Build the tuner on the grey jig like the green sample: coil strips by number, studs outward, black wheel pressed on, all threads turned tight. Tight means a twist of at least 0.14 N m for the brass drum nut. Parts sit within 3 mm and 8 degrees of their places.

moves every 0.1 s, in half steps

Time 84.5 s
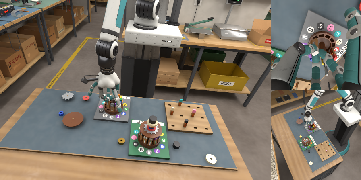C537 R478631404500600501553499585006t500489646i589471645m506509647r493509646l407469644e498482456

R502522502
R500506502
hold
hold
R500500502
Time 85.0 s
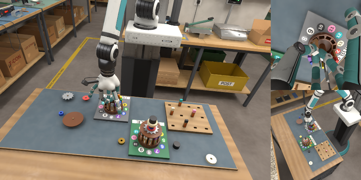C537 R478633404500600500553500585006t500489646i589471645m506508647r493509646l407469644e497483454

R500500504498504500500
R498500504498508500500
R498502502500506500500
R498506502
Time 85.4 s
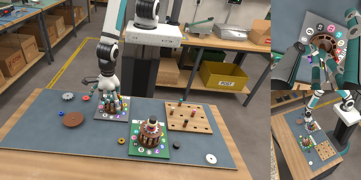C537 R478633404500600500556500583006t500489646i589471645m506508647r493509646l407469644e497483454

R500506502
R500506502
R500508502
R500510502
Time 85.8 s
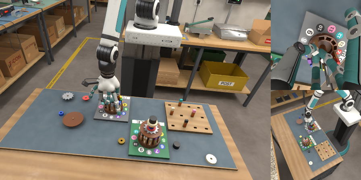C537 R478635404500600500556500583006t500489646i589471645m506508647r493509646l407469644e497485453

R500510502
R500510502t500510494m495492495r504493496
R500506502t500503498m498497498r502498498
R498502502t500499500m500501500r500501500
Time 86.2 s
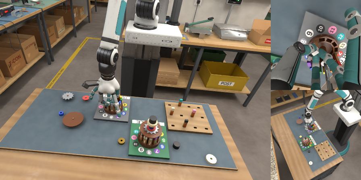C537 R478637404500600500556500583006t500489647i589471645m506509647r493509646l407469644e496486452

R498500502
Rm501501500r500501500
R500500502t500499500r499501500
Rt500497500m502502500r498502500
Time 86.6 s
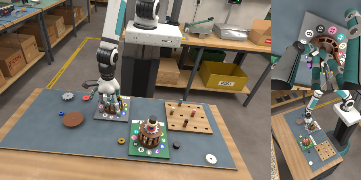C537 R478637404500600500556500583010t500487647i589471645m508510647r492511646l407469644e496486451

Rt500493499i508498496m505506499r496505499l493498496
R500490502i513496492r497504500l488497492
R500468502t500496500i517494489m503504500l488497492
R500442502i515495489l490497492
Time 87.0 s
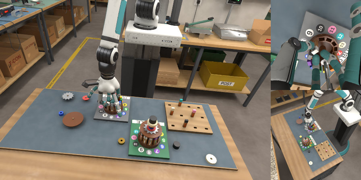C537 R478635404500600500556500583022t500481646i600467639m512515646r489515646l398467638e497485453

R500422502i511496491l490497492
R502416502500502500500i507498494
R506422501500506500500l495498495
R518434498500516500500l498499498
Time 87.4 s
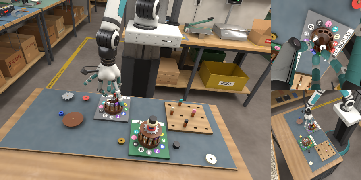C537 R479618404500600500558501582023t500480647i612464630m512516647r489515646l389464631e501475463

R542454493500534500500
R565472491502552498500
R587490486502566498500
R597500485500574500500
